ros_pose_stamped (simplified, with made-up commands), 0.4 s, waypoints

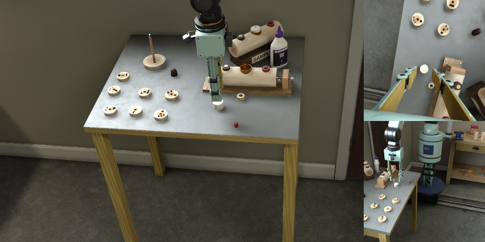R 916 -101 78, -1 -1 -100, 8 -100 0, 55. Camera 636 1213 1109, 23 -72 -65, -97 -20 -12
pose: {position: {x: 0.9161, y: -0.1010, z: 0.0785}, orientation: {x: 0.999, y: 0.040, z: -0.004, w: 0.003}}
gripper: {position: 0.0550}

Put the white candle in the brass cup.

pose: {position: {x: 0.9164, y: -0.1005, z: 0.0427}, orientation: {x: 0.999, y: 0.040, z: -0.001, w: 0.001}}
